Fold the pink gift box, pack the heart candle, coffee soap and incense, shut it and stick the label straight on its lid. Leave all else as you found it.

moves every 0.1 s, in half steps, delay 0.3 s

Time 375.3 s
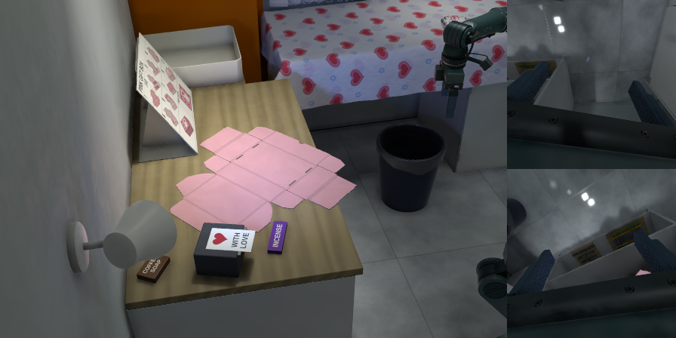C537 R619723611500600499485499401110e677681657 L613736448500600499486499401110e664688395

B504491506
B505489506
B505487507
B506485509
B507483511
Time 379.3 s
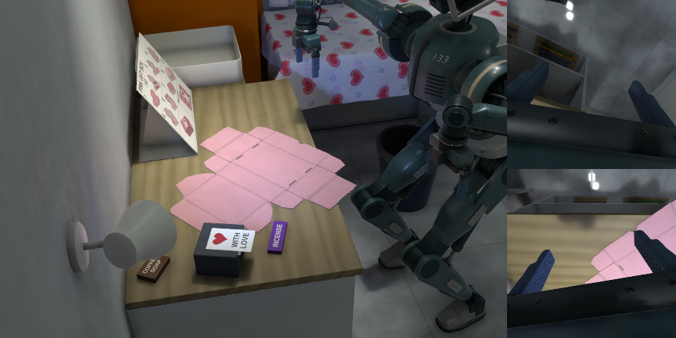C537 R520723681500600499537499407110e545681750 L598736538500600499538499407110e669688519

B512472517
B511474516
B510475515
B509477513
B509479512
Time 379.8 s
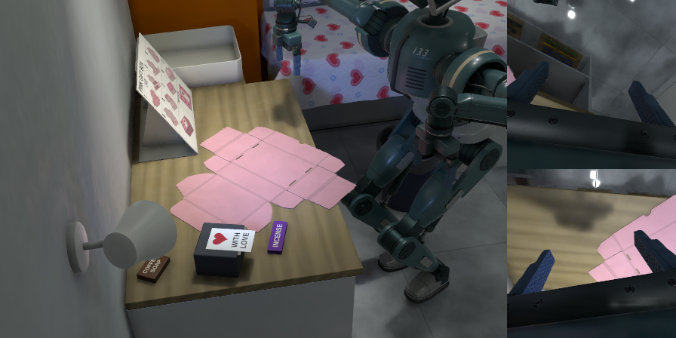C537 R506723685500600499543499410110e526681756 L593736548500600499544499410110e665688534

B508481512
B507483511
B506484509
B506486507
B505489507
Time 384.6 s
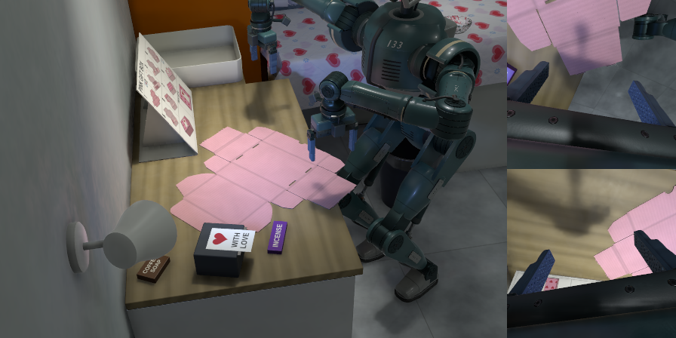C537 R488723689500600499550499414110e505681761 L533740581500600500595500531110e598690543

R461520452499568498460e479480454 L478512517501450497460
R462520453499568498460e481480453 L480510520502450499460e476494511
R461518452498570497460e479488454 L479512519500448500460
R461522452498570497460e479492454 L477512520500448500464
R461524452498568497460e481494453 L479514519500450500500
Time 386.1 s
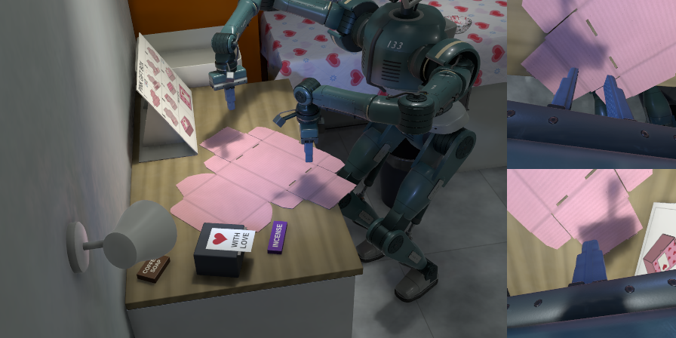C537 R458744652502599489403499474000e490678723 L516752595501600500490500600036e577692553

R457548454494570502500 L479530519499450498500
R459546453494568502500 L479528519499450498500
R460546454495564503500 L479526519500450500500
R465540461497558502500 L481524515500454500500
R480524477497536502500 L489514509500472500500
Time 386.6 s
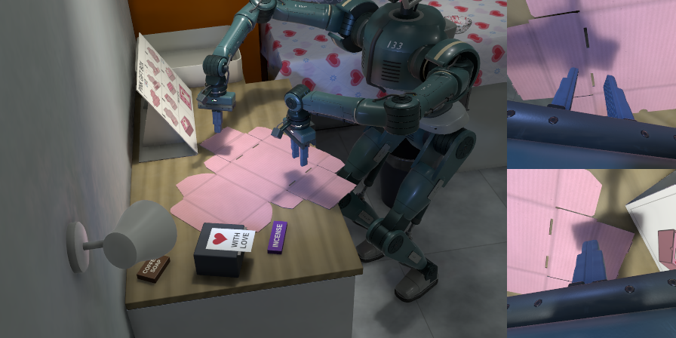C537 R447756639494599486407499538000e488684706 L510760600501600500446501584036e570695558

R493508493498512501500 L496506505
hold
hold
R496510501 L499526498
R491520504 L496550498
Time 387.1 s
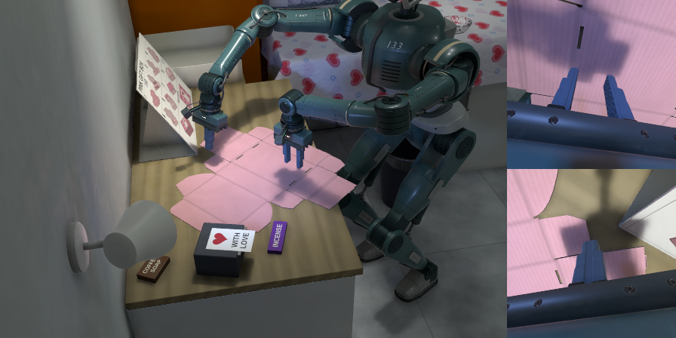C537 R441764632488598487426500567000e489689698 L507764603500600500426500567036e567697560

R489530505 L496550498
R489532505 L498536501
R491526504 L500528500
R494520502 L503528501
R494516499 L504538499
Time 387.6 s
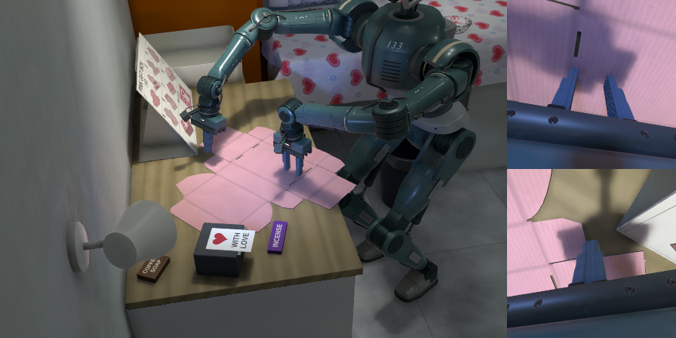C537 R439768633489599487425500567000e489693697 L506772602500600500426500567036e567702561

R498514497 L507546500
R503512493 L507548500
R506508491
R511504488 L507548500
R512502485e498506501
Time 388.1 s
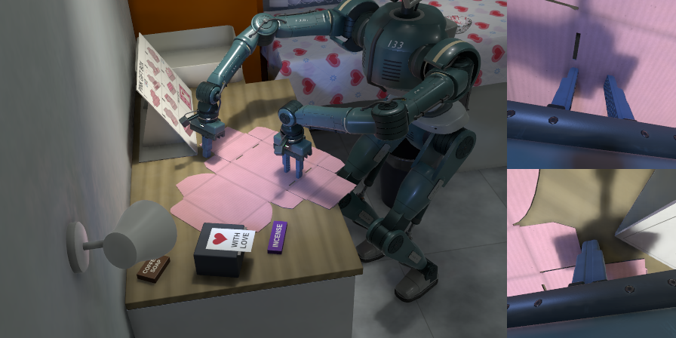C537 R438772633488598487425500567000e489695696 L506773602500600498426501567037e566702562

R508494487e499500503
R510484486
R513470484
R517462479498500497500
R524460475
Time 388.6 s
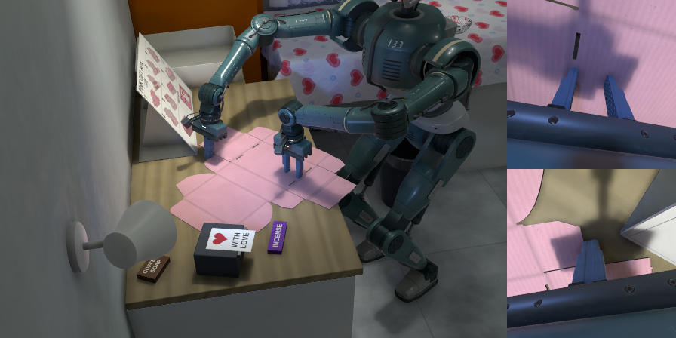C537 R439771633487598488426498567000e489694696 L506773602500600498426501567037e566702561

R529462468
R538470460
R544480454
R551496447496498493500
R549502448496498493500
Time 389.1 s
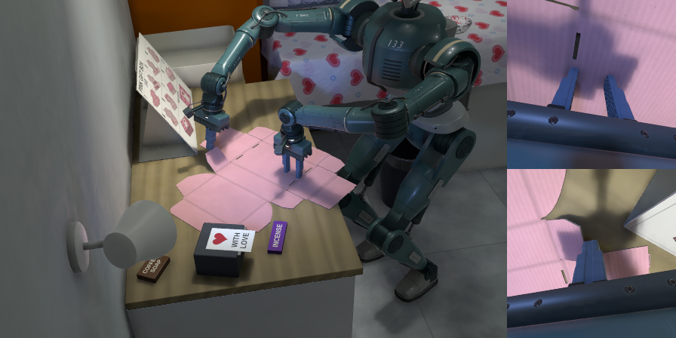C537 R444760629487598488426499567000e490687696 L506773602500600498426501567037e566702562

R552518449493498490500
R551534450489498488500
R538544460491498489500
R524546472493498493500
R515544483
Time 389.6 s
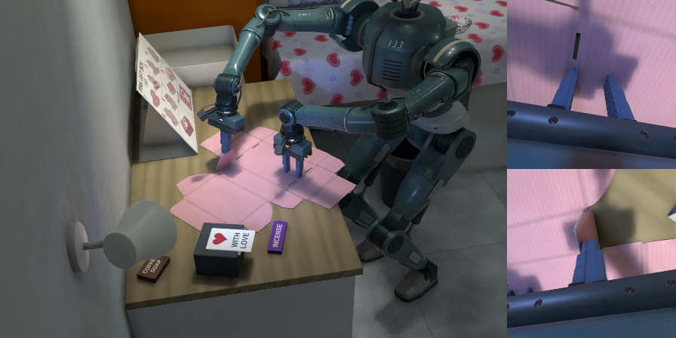C537 R458760616493598483425506566000e491688690 L506773602500600498426501567037e566702562

R508538490
R501524494
R496508501502500496500
R484490520511500491500
R478472546519500485500
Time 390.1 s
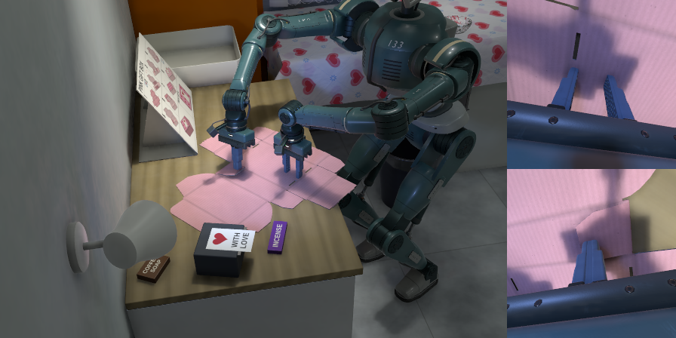C537 R464770610497598479425512565000e491694688 L506773602500600498426501567037e566702562

R490466576520500487500
R511474600518500491500
R521490615513502498500e488448597
R525502620509502503500
R526510622507500503500
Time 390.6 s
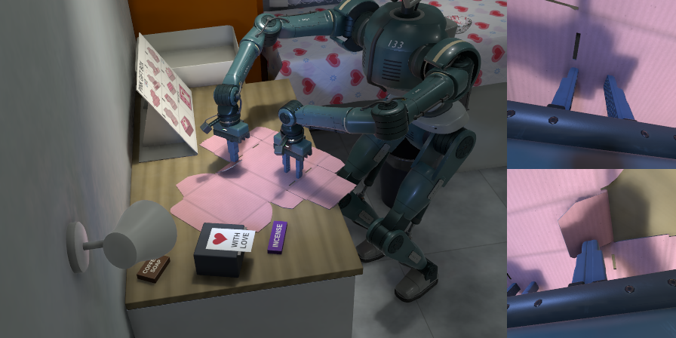C537 R462764623506599490426510566000e489689696 L506773602500600498426501567037e566702562

R525512620505500504500e502494619
R524512616505500504500e509512621
R521512608504500502500e514522608
R515520581506500501500e514522579
R508530552e510514544
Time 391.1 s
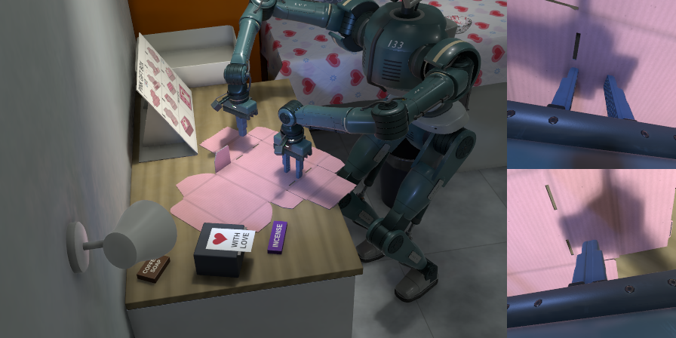C537 R469764656502600497426503567000e489683727 L506773602500600498426501567037e566702561

R504540524e502518518
R499542506e496526501
R503530493e495522496
R507512488e496516493
R512504485500498500500
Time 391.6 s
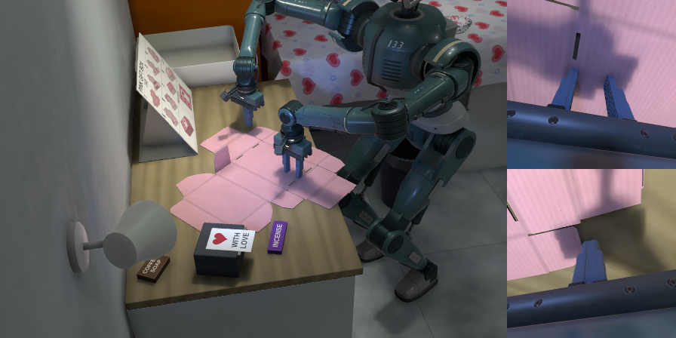C537 R473771672500600500426500567000e491689738 L506773602500600498426501567037e566702561

R510502486
R510494486
R510484486
R512470482
R516460477
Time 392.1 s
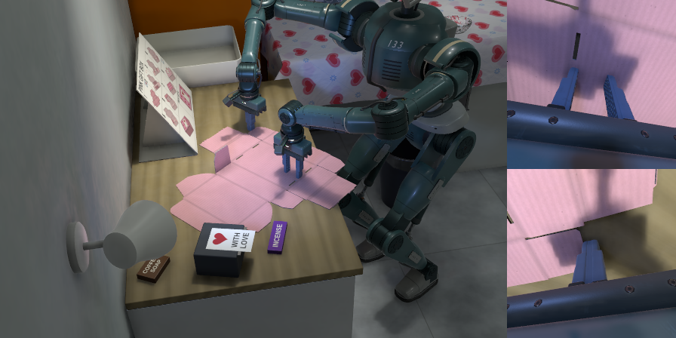C537 R474773671499600501426499567000e490691738 L506773602500600498426501567037e566702561

R522456471
R528460467
R537468458
R543480452
R549496448496500493500e493490464
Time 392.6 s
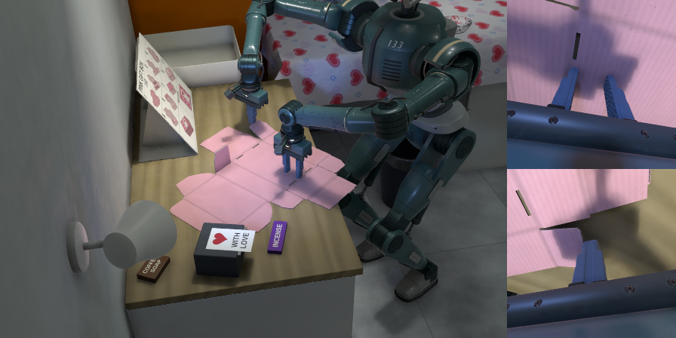C537 R477763669498600501426498567000e491686737 L506773602500600498426501567037e566702561

R549502448493502493500e494490466
R552518449491500489500
R551534450489500488500
R538542460491500489500
R524544472493500493500
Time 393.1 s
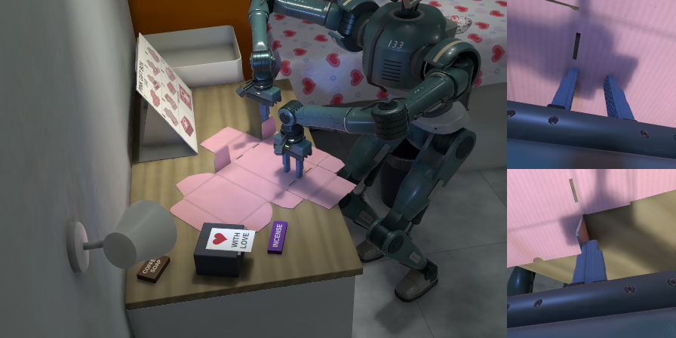C537 R490759656502600497426503567000e489684728 L506773602500600498426501567037e566702562

R515542483
R508538490
R501524494
hold
hold
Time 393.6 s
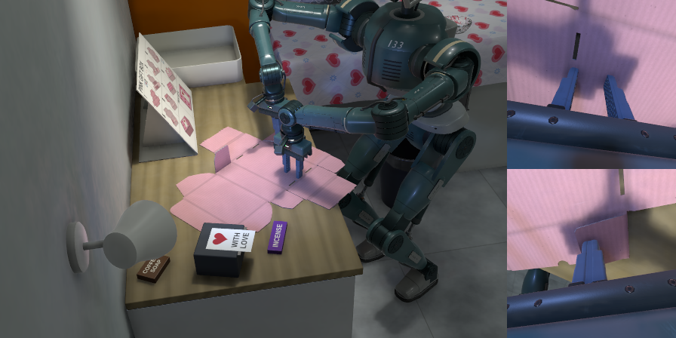C537 R498769649508599492426512567000e487690723 L506773602500600498426501567037e566702561

R491488523498486501500
R486472548496468505500
R497468564494454509500
R513474566493444512500
R520486552494440513500e522492562
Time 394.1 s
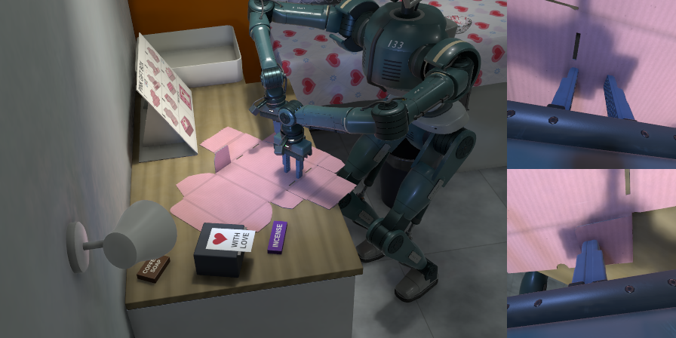C537 R498769650508599491424512564000e487690725 L506773602500600498426501567037e566702562

R521496532497442514500
R513504508500440514500
R504510492501438516540
R499512484503436515500
R497514481504436514500e490494471
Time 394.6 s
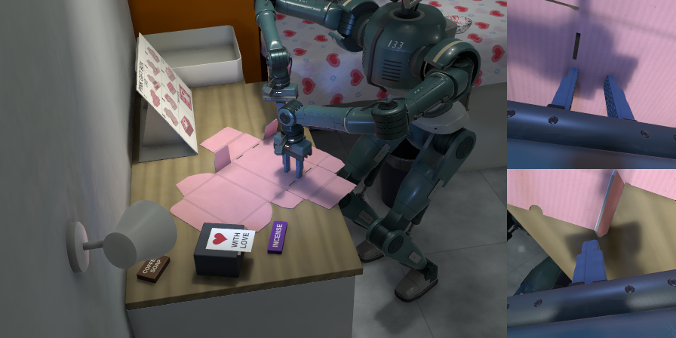C537 R502763665501599488401502513000e492688743 L506773602500600498426501567037e566702561

R493514478504438514500e491492468
R490516478503438515500e492494474
R491518479503438515500
R494522480504442514500
R494528484503462508500
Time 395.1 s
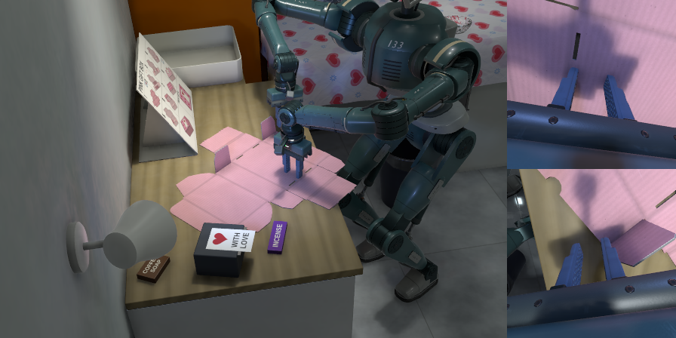C537 R502766662493599489409489460031e491687737 L506773602500600498426501567037e566702561

R493532490502484503500
R489522491
R487510487
R482506483
R482504483
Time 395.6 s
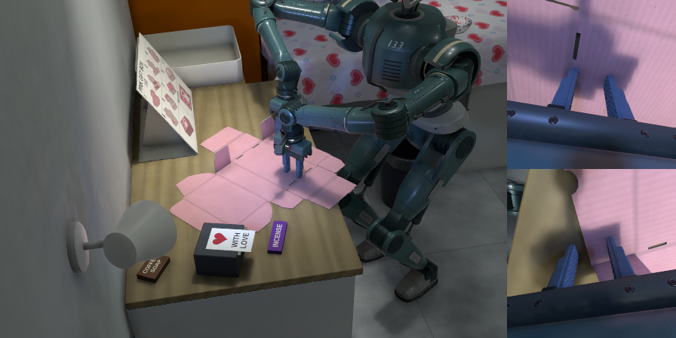C537 R500772658488599488434483427040e489689730 L506773602500600498426501567037e566702562

R487498487
R492488491
R489472491
R489464491501500497500
R483460485504500495500
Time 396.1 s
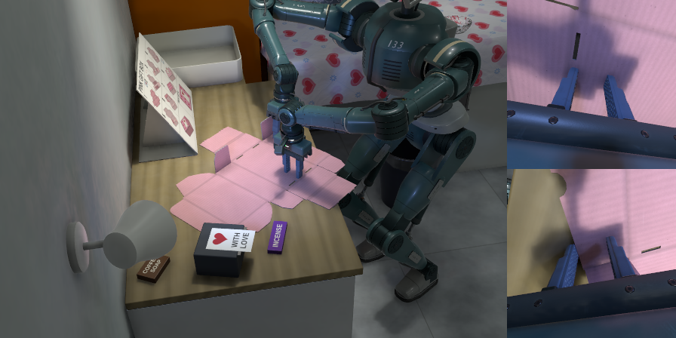C537 R498771655489599488434483427040e488688729 L506773602500600498426501567037e566702561

R478464478508502494500
R471474471512502492500
R467488469514500488476e496488455
R467500469518500483500
R472508473521500481463
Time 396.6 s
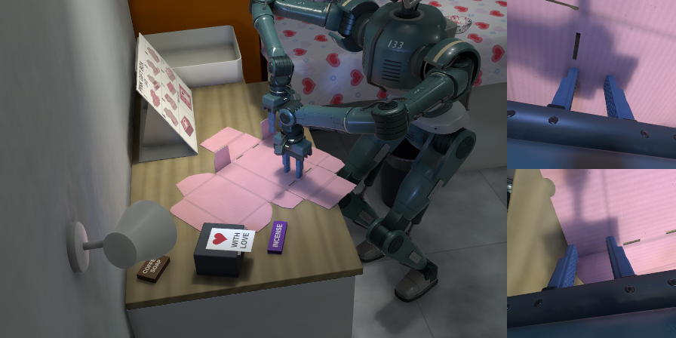C537 R494761651492599491433488427040e489684725 L506773602500600498426501567037e566702561

R485510484514500486500
R493506493
hold
hold
hold
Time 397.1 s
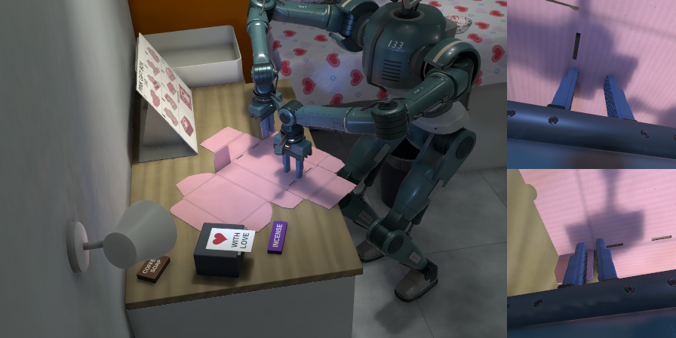C537 R489761645505600505433507426005e488685713 L506773602500600498426501567037e566702561

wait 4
R496506498
R495506496
hold
hold
hold
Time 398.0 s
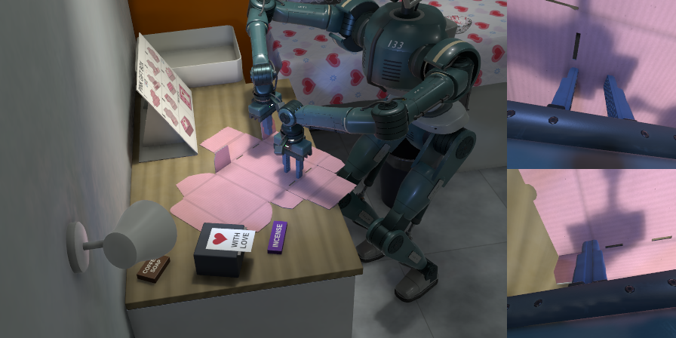C537 R489761645505600505433507426000e488685713 L506773602500600498426501567037e566702561

R508510512497500502540
R521518524493500507540
R527520530491500508540
R528520532492500506540
R527522533492500506540
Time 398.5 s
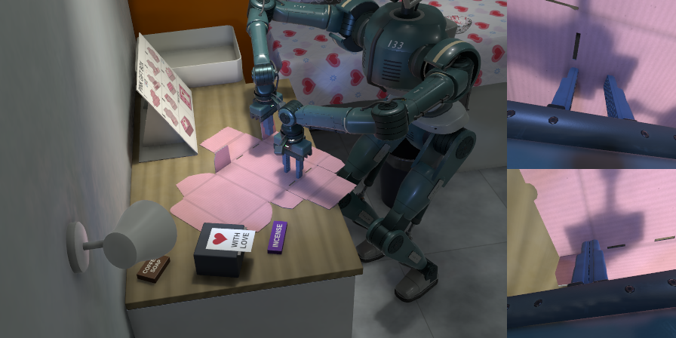C537 R491762648502600502433503426008e488685717 L506773602500600498426501567037e566702561

R524522529492500506534
R517524518493500504500
R508530509497500502500e500504507
R501532502
R495530496
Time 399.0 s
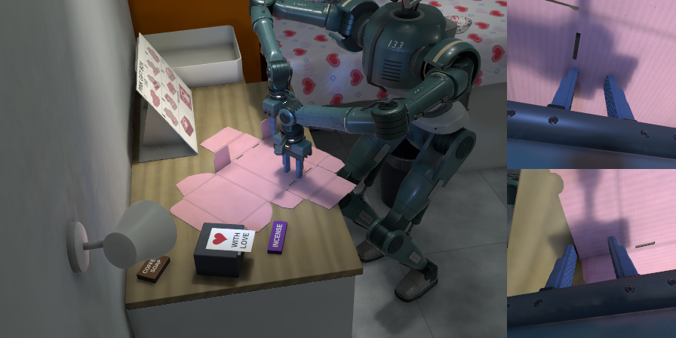C537 R498768656495600494433492426053e488687727 L506773602500600498426501567037e566702561

R492520491
R487510487
R483508482
R478508478
hold
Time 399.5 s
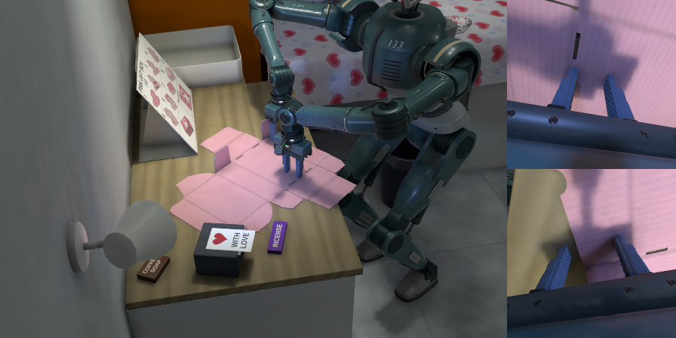C537 R498772656496600495433494426062e488688725 L506773602500600498426501567037e566702562

hold
hold
R489506491
R489504491
R490498492
R489490491
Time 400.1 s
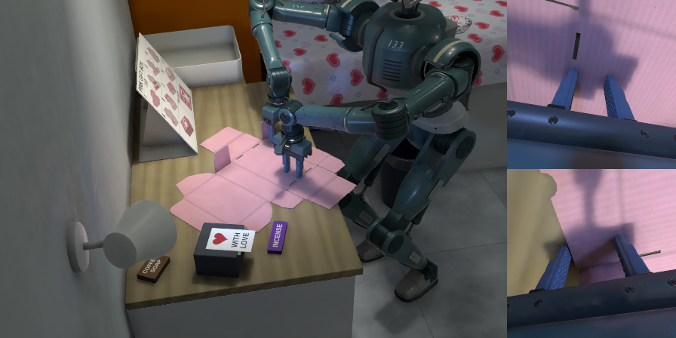C537 R496772654496600495433494426061e488688724 L506773602500600498426501567037e566702562

R488480489
R487470487
R483464482498500501500
R479460476500500500500
R473464470502500499500
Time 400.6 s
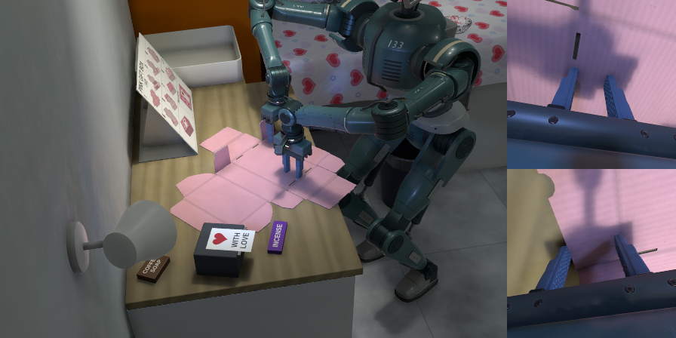C537 R496770654496600495433494426061e488687724 L506773602500600498426501567037e566702561

R473476474507500496460
R473490474512500489460
R476502475516500485461
R485506484512500489500
hold
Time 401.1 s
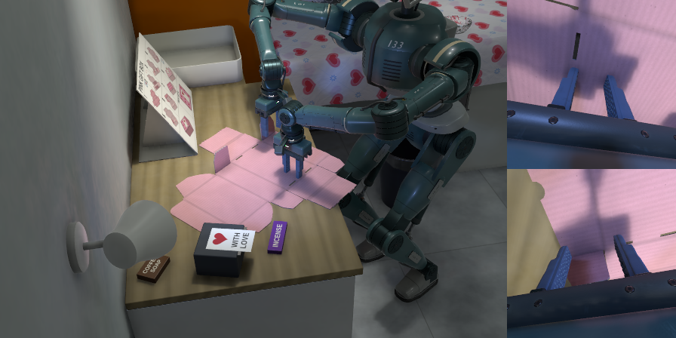C537 R491761648498600499433498426051e488684718 L506773602500600498425501566036e566702561

hold
R497502499500500500481
hold
hold
hold
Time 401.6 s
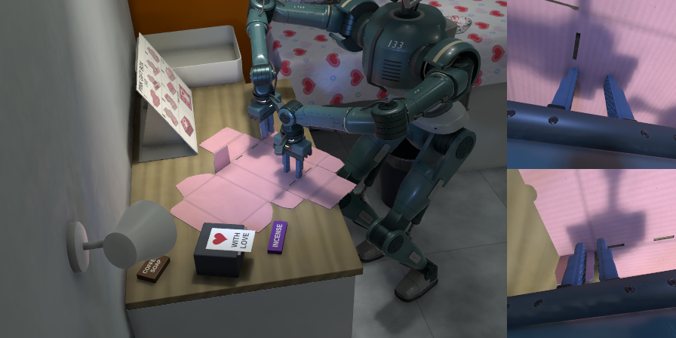C537 R489761645505600505433507426012e488685714 L506773602500600498425501566036e566702562

hold
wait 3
L503522501
R495504496500504500510 L498498501504502499464
R491498494498526501500 L500486493
R486492490498550504500e502486496 L504478481
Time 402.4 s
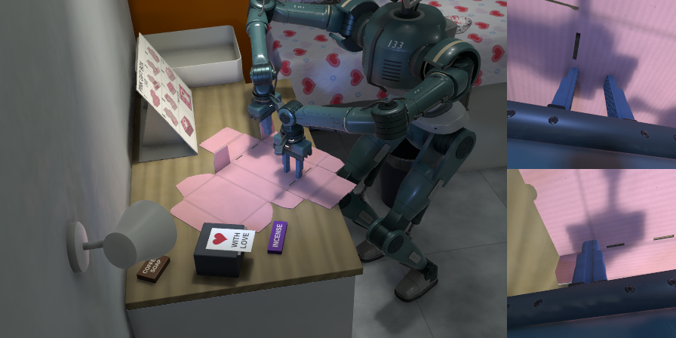C537 R488761645505600505433507426000e488685714 L506773602500600498425501566036e566702562

R482492488499562506500e503484493 L508478466
R482496488499564506500e503488493 L510480453
R482496488496564505500e503490493 L508486444497500502500
R483496485496564505526 L507490438495498503500
R482500483498562504500 L505494432496498505500
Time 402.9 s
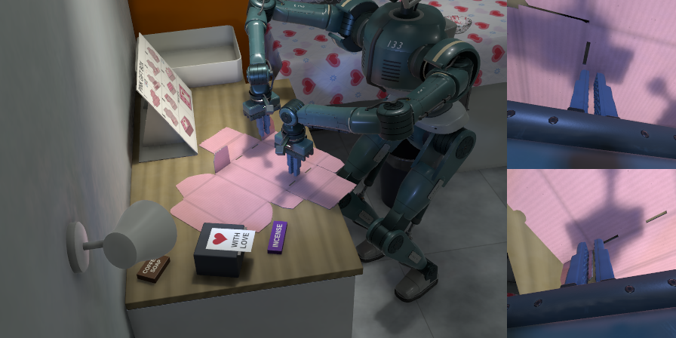C537 R485760643503600502408504461010e488683713 L508768595500600500426500567000e571700557

R481504482499562503500 L506496429496500505500e532492476
R478506478499564503500 L506496429493500504500e532488479
R480510477499564503500 L505496432493500504500
R479514476501562502500 L505500432496500505500
R481518474500560500500 L504506437496500505500
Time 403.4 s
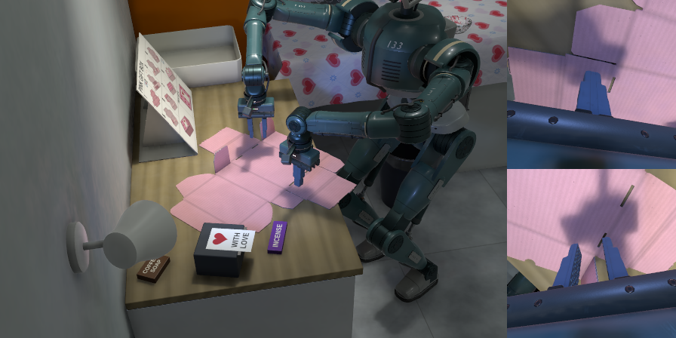C537 R480759638500600500402500519036e489682708 L510766577496600495425500566000e580697551

R483536478498550501500 L503522457497500502500
R487552484498538501500 L503534479
R493552493500520500500 L502532492
R499544498 L501524497
R501534502 L499518503
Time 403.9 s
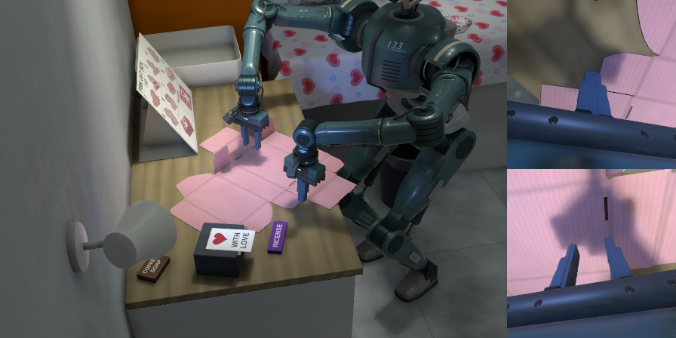C537 R475767632500600500423500564036e489686700 L511769564494600493425500567000e585699547

R501526504 L499516503
R502534506500500500500 L493512504
R503542508e499512491 L488508508
R503544508 L484506513
L483504514
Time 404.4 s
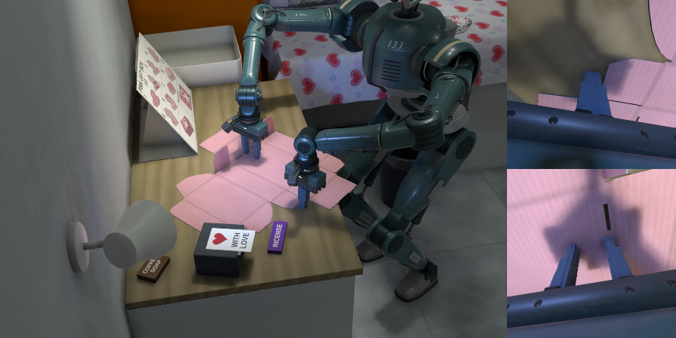C537 R475772632500600499425501566036e489689700 L511773564494599492425500566000e584701548

L483496511
L488486508
L483468511
L479458516
L473456520
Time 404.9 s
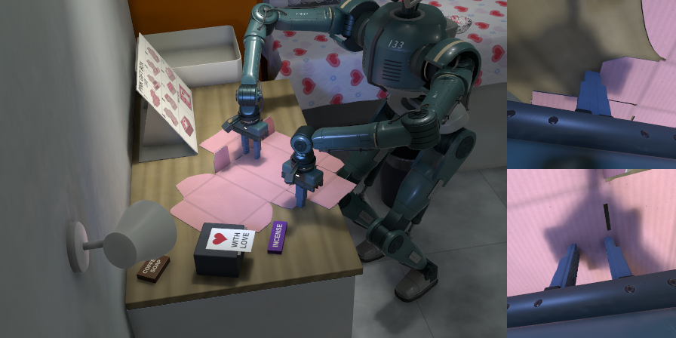C537 R475772632500600499425501566036e489688699 L510772565494599491425501566000e582701549

L466458528
L458466535
L451476542
L446494548504502502500
L442502550506500506500
